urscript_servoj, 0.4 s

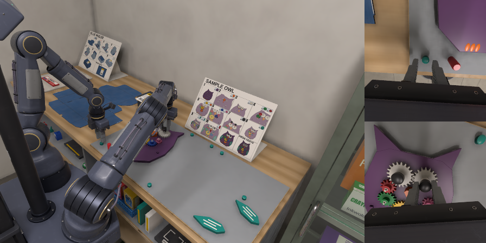R joints -20 70 15 42 -32 80 15, 612 40 70, 0 0 -100, 34 -94 0, 25. L joints -26 18 -25 128 -21 38 18, 341 208 48, 1 0 -100, 0 -100 0, 29. Torso joints 507. Base. Camera -141 -694 799, 65 53 -55, 67 -74 7
servoj([-0.3549, 1.2203, 0.2535, 0.7282, -0.5576, 1.4044, 0.2687]) # right
rq_move(196) # right
servoj([-0.4540, 0.3104, -0.4371, 2.2310, -0.3632, 0.6638, 0.3202]) # left
rq_move(188) # left
set_torso([0.507])
set_base([0.000, 0.000, 0.0000])

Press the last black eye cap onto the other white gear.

servoj([-0.3500, 1.2070, 0.2533, 0.7687, -0.5635, 1.3636, 0.2731]) # right
rq_move(255) # right
servoj([-0.4553, 0.3111, -0.4364, 2.2304, -0.3628, 0.6641, 0.3214]) # left
set_base([0.000, 0.000, -0.0001])
